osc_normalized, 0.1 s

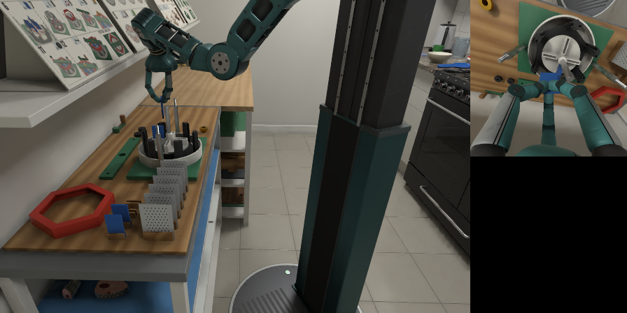R 349 -403 220, 6 -2 -100, 66 75 3, 1, tips 0 -7 151, 6 3 152, -11 6 152. Base. Camera 525 600 527, -35 -81 -47, -92 40 0

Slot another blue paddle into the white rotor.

[-0.028, 0.003, -0.032, 0.000, -0.001, -0.063, 0.93, 0.000, 0.000, 0.000, 0.000, 0.000, 0.000, 0.000, 0.000, 0.000, 0.000, 0.000, 0.000]
